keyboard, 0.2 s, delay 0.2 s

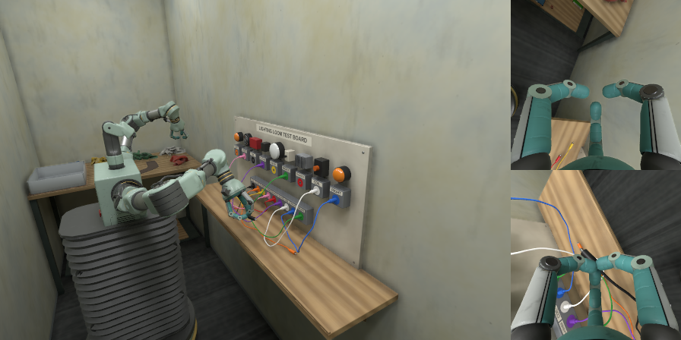R -43 487 933, 48 80 -36, -64 60 48, 1, tips 0 -6 129, 9 4 133, -9 4 133. L -490 356 1813, 1 81 59, 2 -59 81, 23, tips 0 19 133, 16 -10 132, -17 -10 133. Base. Camera 640, -1 31 95, 100 4 0

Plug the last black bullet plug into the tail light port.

R> a3 r37 w16 q6 x1
